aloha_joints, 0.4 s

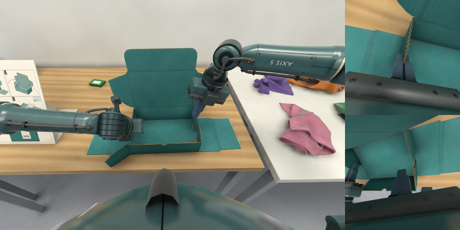R joints 96 40 -98 104 -80 72 -117, 450 -102 124, 1 26 -97, -2 -97 -26, 0. L joints 84 41 -108 123 36 -74 95, 463 132 39, 60 -1 -80, -1 -100 0, 2. Torso joints 349. Base. Head -3 47. Camera 108 -4 477, 69 -3 -72, -5 -100 0
[1.467, 0.716, -1.886, 2.144, 0.625, -1.292, 1.661, 0.02, 1.679, 0.703, -1.708, 1.820, -1.392, 1.250, -2.035, 0.00, 0.349, 0.000, 0.000, 0.000, -0.048, 0.812]

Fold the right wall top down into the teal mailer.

[1.455, 0.712, -1.892, 2.122, 0.634, -1.270, 1.650, 0.00, 1.609, 0.984, -1.668, 1.827, -1.319, 1.242, -2.333, 0.00, 0.352, 0.000, 0.000, 0.000, -0.051, 0.811]
